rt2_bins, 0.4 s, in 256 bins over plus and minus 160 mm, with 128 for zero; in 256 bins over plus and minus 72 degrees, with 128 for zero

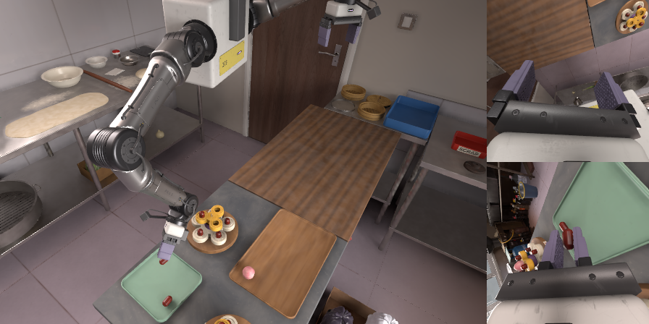R 135 -587 906, 1 -77 -64, -55 53 -64, 19. L 448 -8 1462, 0 -2 -100, -68 -74 2, 94. Base. Camera 563 -977 1740, -30 71 -64, 91 41 3

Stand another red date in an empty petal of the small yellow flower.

0 150 184 147 159 79 102 211 128 128 128 128 128 128 0 128 128 128
